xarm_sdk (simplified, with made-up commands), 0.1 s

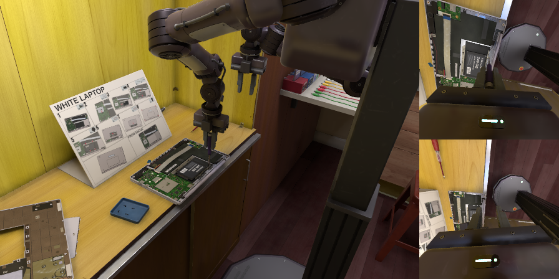R 322 -172 1047, 1 -1 -100, -99 -16 0, 32. L 368 -22 880, -1 0 -100, -99 -12 1, 15. Base. Camera -99 800 1501, 42 -73 -54, -85 -52 5
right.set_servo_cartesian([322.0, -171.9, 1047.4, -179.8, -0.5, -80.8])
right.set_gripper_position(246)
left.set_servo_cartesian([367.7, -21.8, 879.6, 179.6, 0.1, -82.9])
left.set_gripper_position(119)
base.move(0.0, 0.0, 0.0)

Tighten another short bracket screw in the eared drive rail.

right.set_servo_cartesian([322.2, -172.2, 1047.0, -179.8, -0.6, -80.8])
left.set_servo_cartesian([367.5, -21.4, 878.9, 180.1, 0.2, -57.7])
left.set_gripper_position(0)
base.move(-0.1, 0.1, 0.0)
